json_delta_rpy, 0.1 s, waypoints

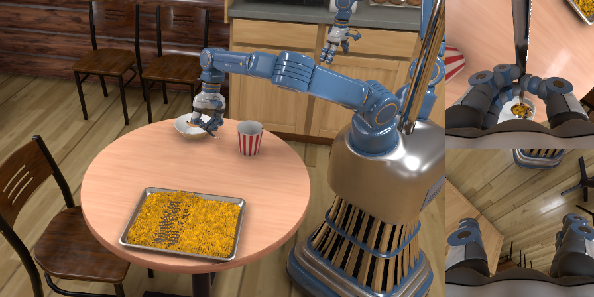R 390 -160 946, 0 0 -100, 0 100 0, 115, tips 0 -72 116, 15 70 117, -15 70 117. L 420 516 879, -13 28 -95, 33 92 22, 0, tips 0 12 108, 15 -9 112, -15 -9 112. Camera -472 1285 1635, 59 -56 -58, -68 -73 0

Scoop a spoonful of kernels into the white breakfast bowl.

{"right": {"position": {"x": -0.3, "y": -0.2, "z": -0.9}}, "left": {"position": {"x": 22.5, "y": -34.9, "z": 30.0}, "rotation": {"roll": 22.9, "pitch": 10.6, "yaw": 1.9}, "thumb": {"thumb_x": 0.0, "thumb_y": -2.0, "thumb_z": -1.9}, "index": {"index_x": -0.3, "index_y": 2.5, "index_z": -1.6}, "middle": {"middle_x": -0.2, "middle_y": 1.6, "middle_z": -2.8}}}
